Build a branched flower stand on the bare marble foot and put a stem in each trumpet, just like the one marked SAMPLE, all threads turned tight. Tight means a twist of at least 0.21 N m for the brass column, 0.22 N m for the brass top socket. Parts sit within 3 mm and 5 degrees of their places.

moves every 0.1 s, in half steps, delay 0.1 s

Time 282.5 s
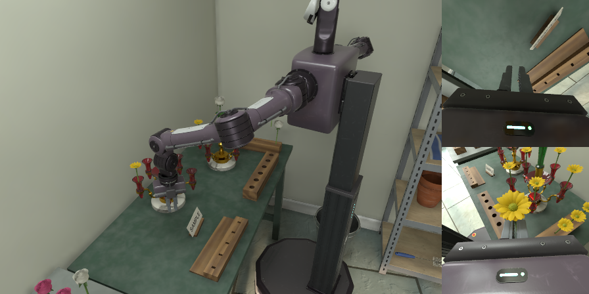C531 R560677641431550447439500579004e668599648 L446702478500600500597500526013e504601444

B499508507
B498521519
B496534532
B495543540
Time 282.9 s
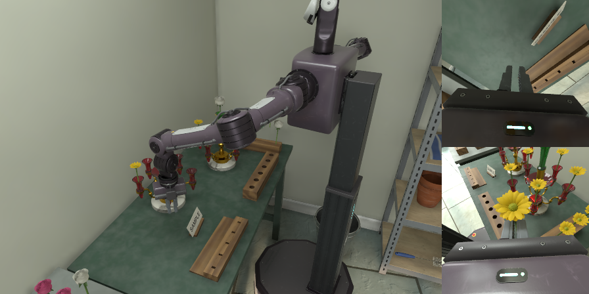C531 R554677636433550444436501577004e658599644 L446701468500600499596501529013e505601432

B494546542
B495544540
B496535532
B497522521
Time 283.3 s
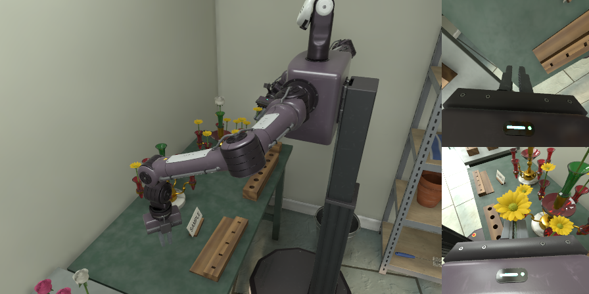C531 R532676608441551437427500568004e637599633 L447703429500600500591499541013e511601404

hold
hold
hold
hold
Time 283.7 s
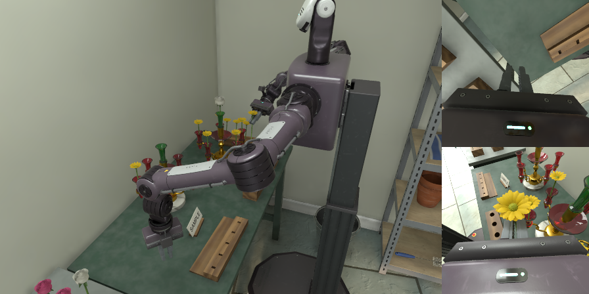C531 R530677606442550435426501567004e635599632 L449701424500600500590500543013e511601401

hold
hold
hold
hold
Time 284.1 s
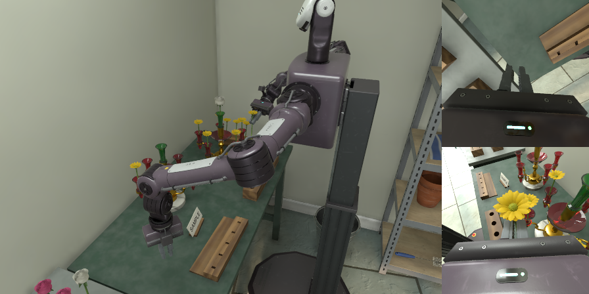C531 R530677605443550435425500567004e635599633 L448702423500600500590500543013e511601401

hold
hold
R499476494
R494450487500502500500
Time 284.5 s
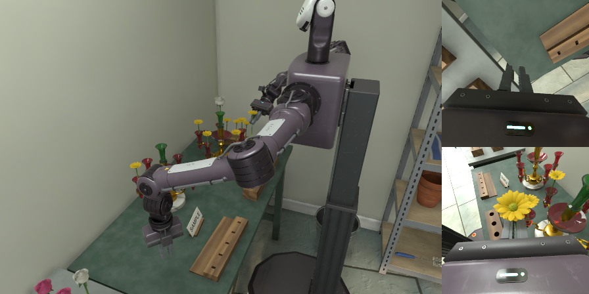C531 R530676605443550435425501567004e636599632 L448702424500600500590500543013e511601401

R489428482
R486414476500502500500
R480412469500504500500
R471422460500504500500e502512498
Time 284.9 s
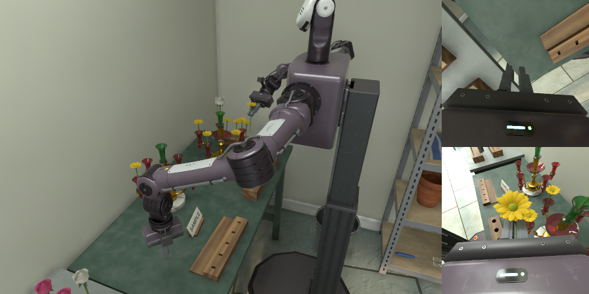C531 R527662601442550436426500568004e640599629 L448702423500600500590500543013e511601401

R454452445500506500500
R438482432498510502500
R431502429498510502500
R427510429500510500500
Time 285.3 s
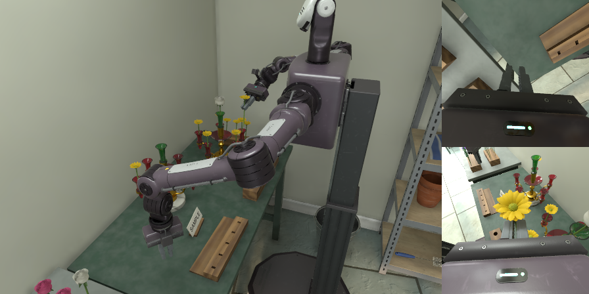C531 R515651588438550440431500572004e631600634 L448702423500600500590500543013e511601401

R424512436500512500500
R422514438500512502500
R420516445500512502500
R414516450500512500500e370502522
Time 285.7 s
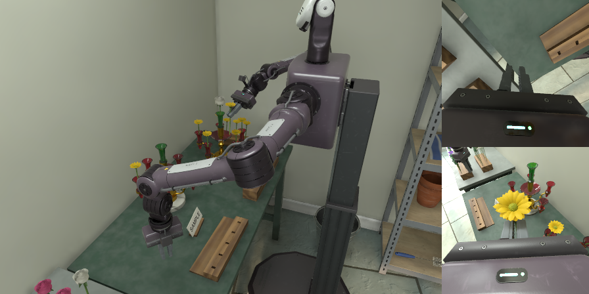C531 R497654573433550445437500578004e607601643 L448702423500600500590500543013e511601401

R411516454500512500500e370502510
R409516457500514502500e374506497
R408516463500514502500
R408516471500512500500
